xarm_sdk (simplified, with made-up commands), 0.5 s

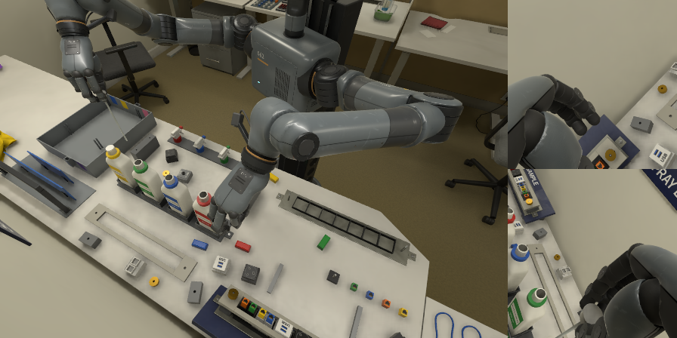R 642 -114 388, 2 2 -100, 50 86 3, 13, tips 16 30 123, 25 61 125, 6 60 124, -13 42 61. L 548 357 314, -1 0 -100, -98 -19 1, 54, tips 17 -11 124, 27 -82 125, 6 -82 125, -13 -40 67. Base. Camera 668 582 794, -37 -48 -79, -79 62 0
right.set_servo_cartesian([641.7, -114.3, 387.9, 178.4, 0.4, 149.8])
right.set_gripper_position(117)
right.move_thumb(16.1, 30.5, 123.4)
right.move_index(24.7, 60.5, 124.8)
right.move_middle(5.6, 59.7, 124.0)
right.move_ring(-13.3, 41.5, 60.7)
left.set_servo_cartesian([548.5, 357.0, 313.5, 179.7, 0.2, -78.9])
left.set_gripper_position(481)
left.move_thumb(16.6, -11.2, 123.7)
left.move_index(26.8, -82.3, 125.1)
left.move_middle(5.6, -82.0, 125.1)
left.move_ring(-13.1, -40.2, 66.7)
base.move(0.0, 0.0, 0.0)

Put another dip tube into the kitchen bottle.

right.set_servo_cartesian([652.8, -19.7, 409.9, 176.7, 1.2, 149.9])
right.set_gripper_position(0)
right.move_thumb(17.1, 36.4, 122.3)
right.move_index(24.7, 56.5, 123.8)
right.move_middle(5.6, 58.0, 123.3)
right.move_ring(-13.3, 41.5, 59.7)
left.set_servo_cartesian([548.2, 357.1, 313.6, 179.7, 0.1, -78.9])
left.set_gripper_position(483)
left.move_thumb(16.8, -11.8, 123.7)
left.move_index(26.9, -82.4, 125.1)
left.move_ring(-13.1, -40.2, 66.8)
